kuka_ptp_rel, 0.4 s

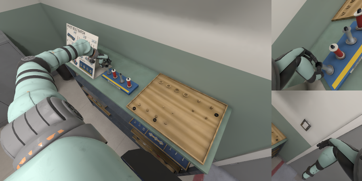R joints 104 99 -51 105 140 -117 75, 405 -349 508, 0 0 -100, 100 0 0, 81, tips 13 -10 103, 18 89 104, 3 90 105. L joints 12 85 -21 64 132 -53 -31, 430 639 91, 0 0 -100, -99 17 1, 6, tips 15 -25 90, 15 -51 92, 6 -37 53. Torso joints 278. Base. Head 40 47. Camera 98 53 581, 45 44 -78, 64 -76 -6

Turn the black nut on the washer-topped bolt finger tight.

R: PTP_REL {A1 0.10, A2 -0.02, A3 0.00, A4 0.09, A5 0.07, A6 -0.10, A7 0.17}
L: PTP_REL {A1 0.16, A2 -0.41, A3 0.38, A4 -0.51, A5 0.49, A6 -0.81, A7 -1.14}
L: GRIP(0.0)
